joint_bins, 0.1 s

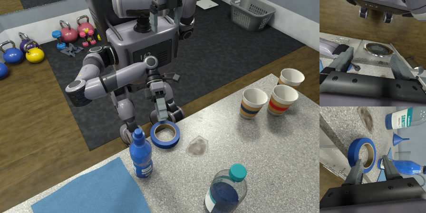R joints 102 36 -82 118 -136 104 -2, 519 -181 979, 83 -26 -50, 47 -15 87, 50. L joints 162 -6 -112 52 164 -115 60, 279 -15 1188, 0 0 -100, 0 100 0, 94. Torso joints 200. Camera 950 -457 1618, -56 34 -75, 53 85 -1

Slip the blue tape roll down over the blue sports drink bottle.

134 126 113 138 118 131 141 135 128 128 128 127 128 127 128 255 127
